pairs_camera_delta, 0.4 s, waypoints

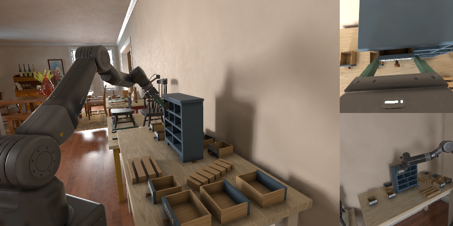R -56 -56 1143, 57 75 35, 33 19 -93, 100. Base. Camera 1252, -4 -98 -21

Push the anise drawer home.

position x=-14 y=+1 z=-4 rotation rx=+0.0 ry=-0.1 rz=+0.0 | base forward=+0 left=+0 turn_left=+0.0
